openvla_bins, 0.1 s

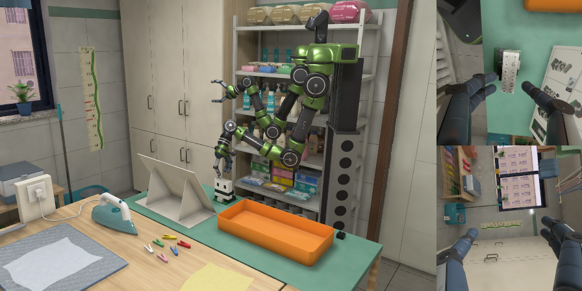R -28 -347 2268, -95 -9 29, 0 -96 -29, 106, tips 0 -63 146, 12 61 147, -12 61 147. L 24 137 1861, 4 95 32, -66 27 -70, 42, tips 0 30 145, 12 -29 147, -12 -29 147. Base. Camera 840, 0 -96 -29

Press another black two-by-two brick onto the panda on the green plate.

128 128 128 128 128 128 215 128 128 128 128 128 128 128 128 128 128 128 128 128 128 128 84 128 128 128 128 128 128 128 128 128 128 128 128
